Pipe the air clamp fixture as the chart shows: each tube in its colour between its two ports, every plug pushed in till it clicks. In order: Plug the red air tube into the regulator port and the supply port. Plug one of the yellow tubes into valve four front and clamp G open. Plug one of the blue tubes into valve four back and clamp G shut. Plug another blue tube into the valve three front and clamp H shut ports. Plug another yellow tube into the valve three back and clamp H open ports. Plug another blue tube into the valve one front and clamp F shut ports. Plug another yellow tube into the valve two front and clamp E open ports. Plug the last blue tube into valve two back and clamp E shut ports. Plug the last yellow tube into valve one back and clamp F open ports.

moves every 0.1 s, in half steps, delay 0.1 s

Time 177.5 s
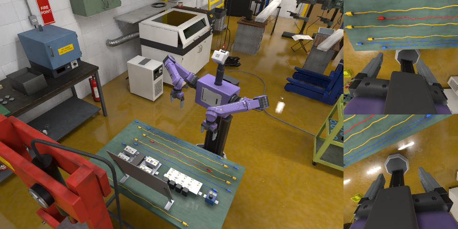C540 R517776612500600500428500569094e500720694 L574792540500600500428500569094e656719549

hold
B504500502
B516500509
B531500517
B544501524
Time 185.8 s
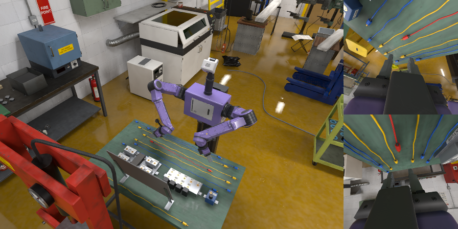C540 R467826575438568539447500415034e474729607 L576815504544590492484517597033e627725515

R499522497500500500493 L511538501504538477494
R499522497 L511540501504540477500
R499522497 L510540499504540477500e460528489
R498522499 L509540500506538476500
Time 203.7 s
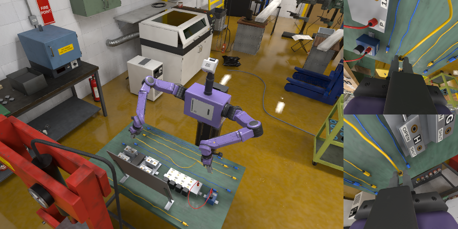C540 R429820560469595509425481436015e459736631 L573821483522596483534509594015e640742508

R488464443467518477500 L410478514511492538500
R487470440467516477500 L410484514511492538500
R485476437466516479500 L407488515512492536500
R484482434466516479500 L407492515512492536500e483520490
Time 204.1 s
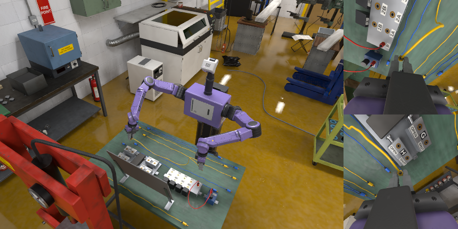C540 R427814549484598491416482449015e458738632 L557817486500600490527509596015e638743507

R483488431466518479500 L405494514512492536500
R483494431465518476500 L407498515511492538500
R484500429465516476500 L408500513511492538500
R484504429464516478500 L407502515511494538500
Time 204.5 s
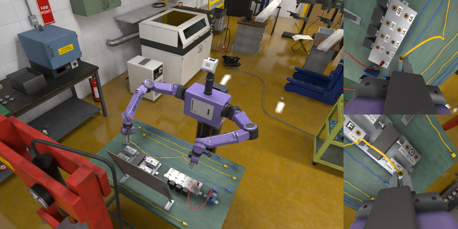C540 R424812537496596472408485463015e457742629 L539816488478597497520507598015e633746506

R483508431466516479500 L406504512511492538500e480534491
R484514434466518479500 L408510513511492538500
R486524439466518479500 L411518512511492538500
R487534445466516479500 L417526513511492538500
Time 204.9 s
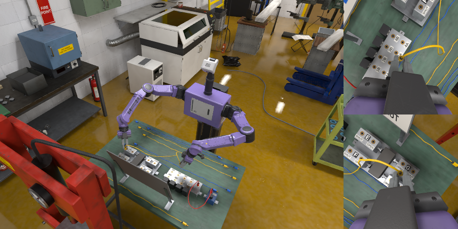C540 R421813524506588452403492475015e456749624 L522816491456590502514504599015e629751504

R491544463473514483500 L431540512511494534500
R495550476482510488500 L449552508508494527500
R499552490490506494500 L473562503504496518500e493546496
R500548496 L490560501e495542497
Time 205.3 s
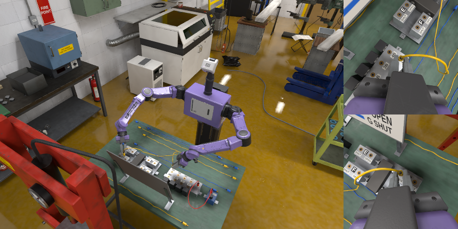C540 R419821518510578439401499484015e455758622 L510824492439579505509501600015e624759503

R503532499 L500542500e497530498
L502520501e500508500
hold
hold
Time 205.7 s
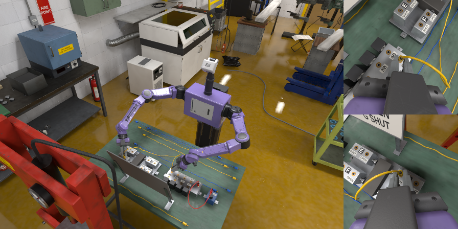C540 R419827517510578438401499484015e455762621 L510830492437577505508501600015e624764503

hold
hold
R500504500 L500506500
R502510501 L502510501503500499500
R502518501 L501520503
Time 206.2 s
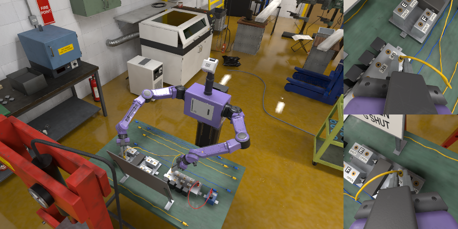C540 R419827517510578438401499484015e455762621 L510831492437578505508501600015e624764503

R502524501 L502522501
L500520500
R500510500
hold
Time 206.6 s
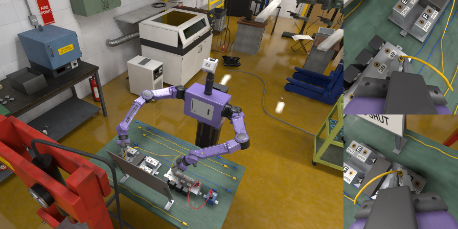C540 R420830517510577437401499484015e455763621 L510833492437577505508500600015e623765503

hold
hold
R500514500504500497500 L500512500499500497500
R500522500505500498500 L500520500498500495500
R500528500 L500528500
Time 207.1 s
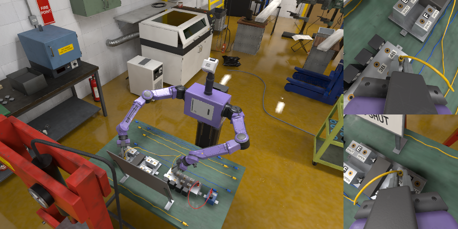C540 R420830517510577437401500484015e455764621 L510834492437577505508500600015e623766503

R500528500505498498500 L500528500501500494500
R500532500 L500530500
R498534499 L500532500
L497526501
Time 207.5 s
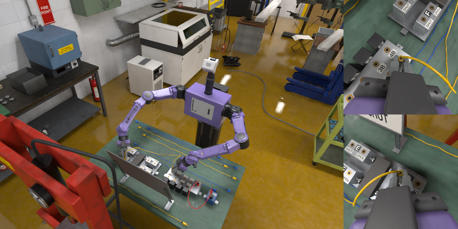C540 R420832517510578438401500484015e456765619 L510836493437578504508501600015e622766503

hold
L497526501501502494500
R498524499507500499500
hold
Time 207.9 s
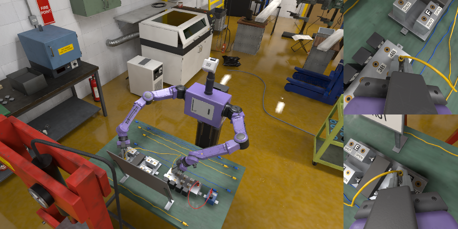C540 R420832517511578438401500484015e456766619 L510836492437578504508501600015e622766503

hold
R499518497503500499500 L498518499500502496500
R499510497502500501500 L497510501501502498500
R499506497500498500500 L497506501500502500500
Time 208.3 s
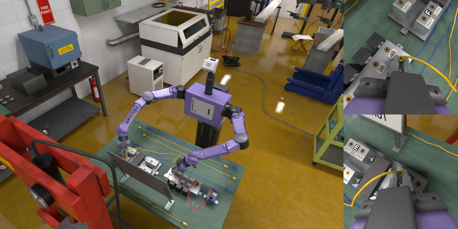C540 R420832517510578438401500484015e456766619 L510836492437578505508501600015e622766503

R499502497500498500510 L497502501500500500510
R499500497499500502508 L497502501500500500508
R499498497499500502500
hold
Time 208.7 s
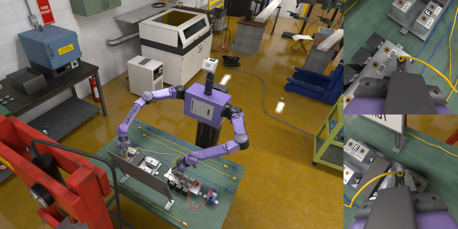C540 R420833517510577438401500484023e456765620 L510837492437578505508501600023e622766503

R500496504 L503494499
R498482515e494492519 L520476497498500499500e523492497
R496468528502500501500e489484535 L540456495497502496500
R493460537509496505500 L555448492494504485500
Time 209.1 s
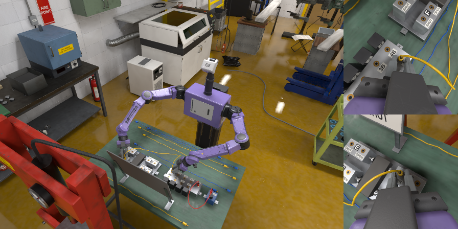C540 R419831518510578438401500484023e455764621 L511834492437578505509501600023e623766503

R495460538515490511500 L563454489491508475500
R494466540523484515500 L564466483491510467500
R493474542529482518500 L565478477490510465500
R491480545532480520500 L566486472490510465500
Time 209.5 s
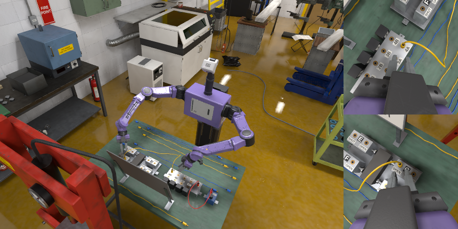C540 R418824526508584446403494477023e454759626 L523826490450586503514505599023e630759503

R491484550533480523500 L569490470488510464500e503474504
R490488554533480523500 L572494469488510464500e503478504
R489492556534480521503 L570496468488510464503e503480504
R489498556534480521500 L570496466488510464500
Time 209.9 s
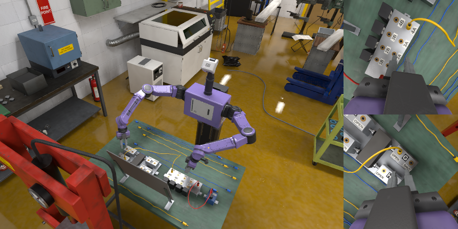C540 R416821535501594465408487463023e455752626 L535825485470595499521508597023e631753504

R488502555534480521500 L569498467490510465500
R488506555533480523500 L570498468488510464500
R487504557533480523500 L571498466488510464500
R488506558534480521500 L571496466488510464500e494486503
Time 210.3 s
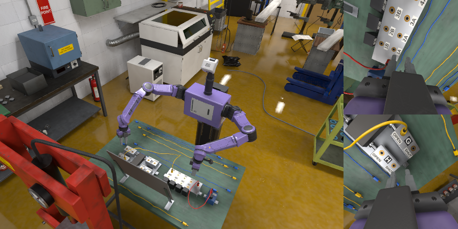C540 R414821545491598484416484449026e456748626 L548824479491599493529509595026e631750505

R488508555534480521500 L570498466488510464500e496490503
R487512552534480521500 L571500466490510465500
R489518549533480523500e503494499 L570502466488510464500
R489524544531480522500 L570506466488510464500
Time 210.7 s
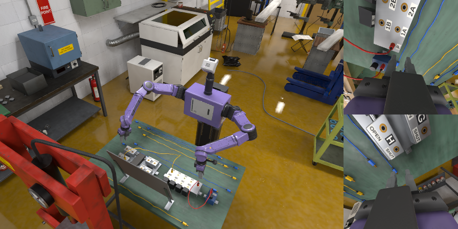C540 R411823555478597503425485435026e457745626 L561824473512598487537508593026e631747505

R490530543531480522500 L566510468488510464500
R489534535532480520500 L563518469488510464500
R491538529534480521500 L560526470489510466500
R493540521533480523500 L555536471489510466500e480514496
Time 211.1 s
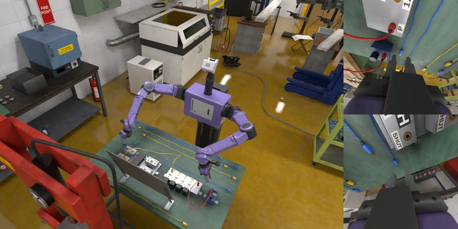C540 R409829562463591518436489424026e458745625 L573826467533592478544505589026e629746506

R493542517531480522500 L549542474489510466500e476522494
R493540512530482521500 L538546482489510466500
R493536508525484516500 L525546489491510472500
R497536505516490511500 L516548493493506480500
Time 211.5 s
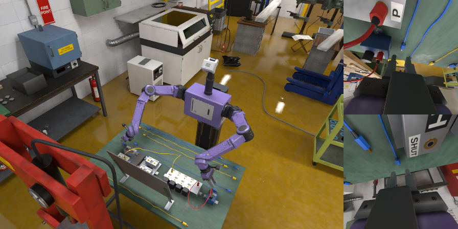C540 R408836565448580530447497415026e460747617 L581834463549582470551501586026e625749505

R500536504 L509548496495504488500
R501524503 L505534498497502494500
hold
hold
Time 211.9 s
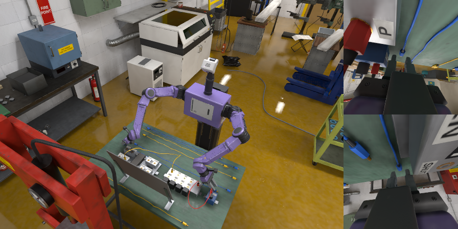C540 R408842566445577532450500413026e461750613 L583842462555577466553499585026e619753504

hold
R500500500
hold
R500508500e496510503 L503506499500498500500
R501518503 L504518500500496500500
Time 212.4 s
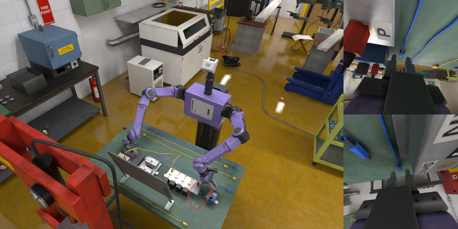C540 R408842566445577532450500413026e461750613 L583842462555577466553499585026e619753504

R502528505 L506528501499496502500
R501528503 L504528500
R502522501502500501500 L502522501
hold
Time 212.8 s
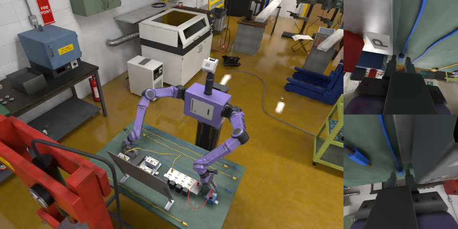C540 R408846566445577532450500414026e460753612 L584846462555577467551500586026e618755504

hold
hold
R500502500500500500474 L500502500500500500475
hold
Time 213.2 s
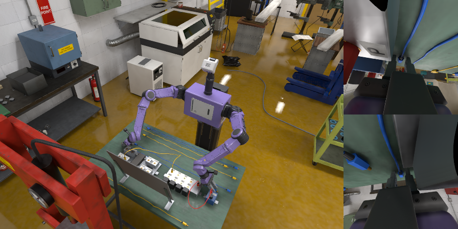C540 R408847566444576533450500414026e461754611 L584847462555577467551500586025e618756504

L499502497
hold
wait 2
R498486495497502496500 L486478501503498506500e512494500
R500472488492504493500 L472454505506496515500e520478502
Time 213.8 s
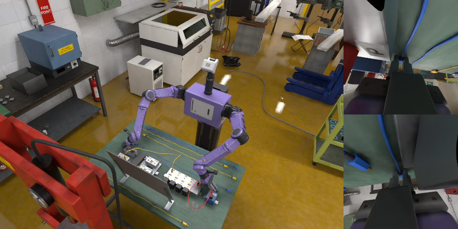C540 R408847566444576532450500414015e461754611 L584847462555577467551500586015e618756504

R500458484482508488500 L463434509508494523500e530468503
R504456484473514483500 L460428514509492528500e537466504
R504454481468516480500 L457426515511492534500
R504454480467516477500 L453426515512492536500
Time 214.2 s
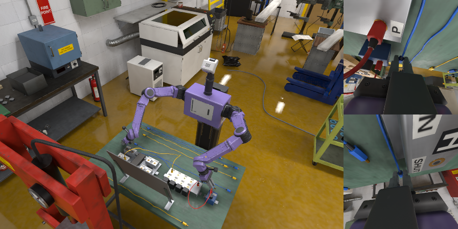C540 R408841564451583527445496416015e459750616 L578837463546584472548503588015e622751504

R504456477465516476500 L449430513512492536500
R502456476465518476500 L445430513512492536500
R503456474465518476500 L441432515513492535500
R503454474465518476500 L437434518513492535500e516490504
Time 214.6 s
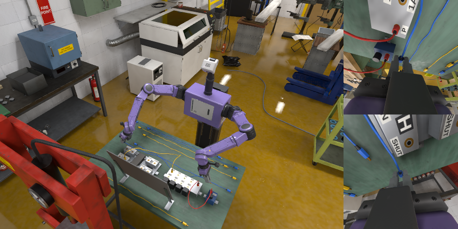C540 R409833560466593513436487425015e457747624 L569824466526594480543507590015e629746506

R502454471465518476500 L432440519512492536500
R501454469467516477500 L428444519512492536500
R500456468467516477500 L423450519512492536500
R501456466465518476500 L418456520512492536500
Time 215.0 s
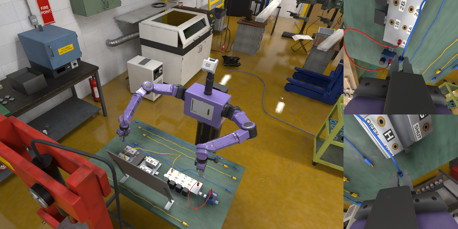C540 R409824555481598495425482436015e456747629 L556812469505599488536509593015e630744506

R500458463465518476500 L415466521512492536500e489510496
R500460459465518476500 L411474524512492536500
R498464455465516476500e493522508 L409482523512492536500
R498468451464518478500 L407488524511492538500
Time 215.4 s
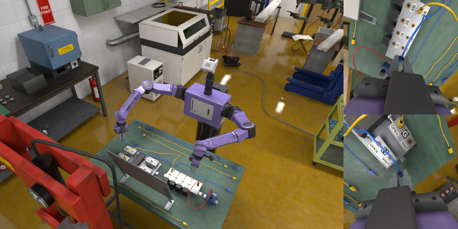C540 R409816548495597475416482449015e455748632 L541805473483599495529509595015e628745506

R497478448464518478500 L407496524511492538500
R496486445464518478500 L405502523511492538500
R495494442465516476500 L408508522514492537500e479536493
R494502442465516476500 L409516523514492537500e477542492
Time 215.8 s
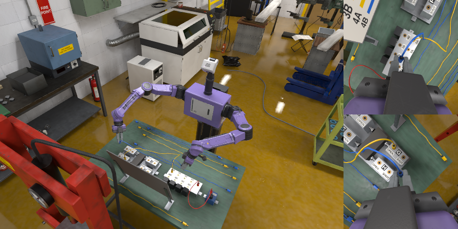C540 R409812538504589454409485462015e454752632 L524804477461592501522508597015e624747505

R493512446465518476500 L415528521512492536500
R495520451464518478500 L423540519511492538500
R497528460464518478500 L447558514511490538500
R499536469468516480500 L468570508511490538500
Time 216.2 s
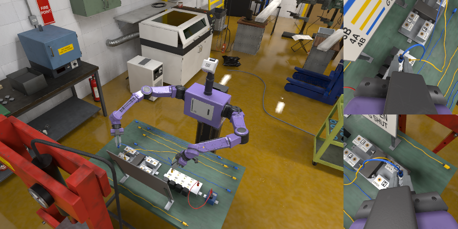C540 R408813528511576436403493475015e453759629 L508808481441581505516505599015e619755504

R499542481477512485500 L486578504511492534500
R500546491486508492500 L495580502509494528500
R499544497 L499578502505496519500e513568501
R500540500 L500568500e505554503
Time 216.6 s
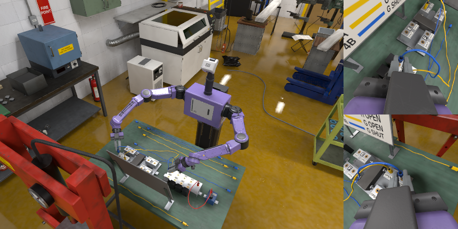C540 R408821524513563424401500484015e453767629 L503821482425566507510500600015e622767503

R500524500 L502544501
L502520501
hold
hold
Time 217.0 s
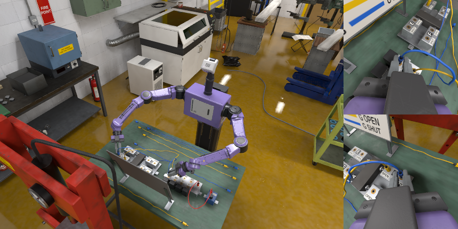C540 R407826524512563423401500484015e453770628 L503830482422563507509500600015e623774503

R502500501 L500500500
L500502500
R502504501 L500506500
R504508500501500498500 L502510501498500499500
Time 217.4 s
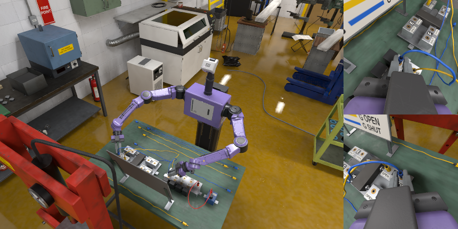C540 R407826524512563423401500484015e453770628 L503830482422563507509500600015e623774503

R504518500 L502518501
R502522501 L502522501
R502518501 L502518501
R500510500
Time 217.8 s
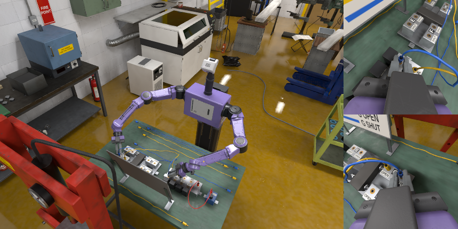C540 R408829524513562423401500484015e454771627 L503833482423563506509501600015e623775503

hold
hold
hold
hold
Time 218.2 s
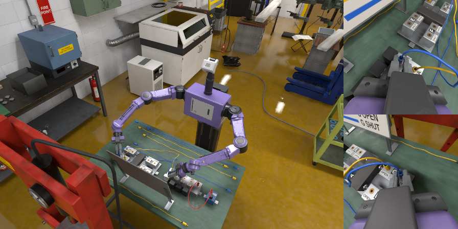C540 R408829524512562423401500484015e454771627 L503833482422563506508501600015e623776503

R502512501504498500500 L498512499502500497500
R503520499 L498522499
R501528498505500498500 L498528499
R501530498505500498500 L498528499500500496500
